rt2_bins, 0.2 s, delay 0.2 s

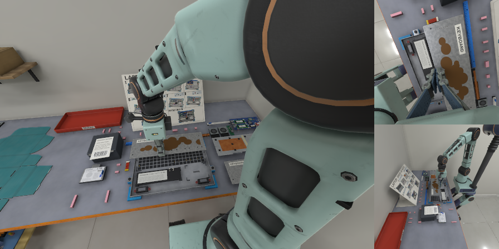R 337 178 925, 0 0 -100, 100 0 0, 1. Base. Camera 1 123 1384, 71 -10 -69, -14 -99 0

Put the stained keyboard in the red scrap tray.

0 128 128 128 128 128 128 255 128 140 128
